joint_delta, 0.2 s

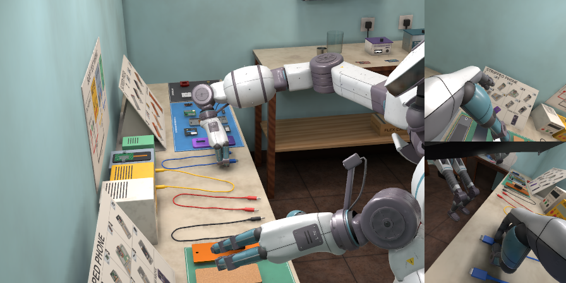R joints 126 61 -102 70 130 -92 -96, 706 -489 -2, -16 -4 -99, -25 97 0, 2, tips 24 42 132, 27 75 135, 8 54 92. L joints 22 61 57 142 76 -80 88, 529 411 322, 52 -63 -57, -77 -64 0, 119, tips 21 14 152, 30 -130 154, 6 -130 154. Torso joints 283. Base. Camera 466 1207 891, 15 -89 -42, -99 -15 -3

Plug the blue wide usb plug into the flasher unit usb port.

R499499500499500500499498t500505501i500496500m500500500 L500501499500500500500500 B500500500
